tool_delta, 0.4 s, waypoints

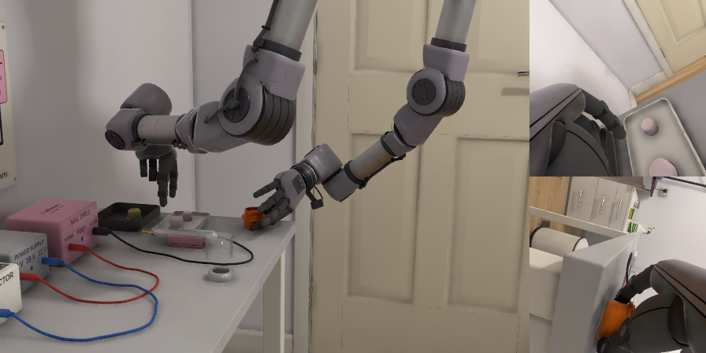R -26 438 1466, -90 41 -15, 14 -4 -99, 68, tips 20 37 125, 24 86 126, 5 153 102, -20 145 97, -43 116 92. L -201 382 1438, -1 100 0, -1 0 -100, 33, tips 15 -13 124, 23 -79 126, 5 -43 74, -11 -40 65, -27 -37 59. Base. Camera 455, 0 23 97, 100 0 0

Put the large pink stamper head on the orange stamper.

R500500500500500500485t502519494i498480498m500499501r500500500l500501499 L517510517500501504499t500500500i500500500m500500500r500500501l500500501 B500500500
